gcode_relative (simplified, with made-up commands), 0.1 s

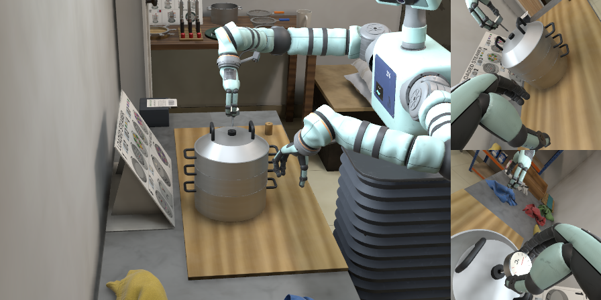R 531 40 314, -1 -1 -100, 13 99 -1, 33, tips 13 14 105, 17 60 106, 3 59 105. L 413 324 252, 0 0 -100, -57 82 0, 56, tips 12 -5 104, 18 -73 106, 4 -74 105. Base. Camera 703 1670 999, -8 -89 -44, -100 9 1

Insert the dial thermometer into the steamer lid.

T1 G91 G1 X0.3 Y0.7 Z-0.1 A0.0 B0.0 C0.0 S18.2
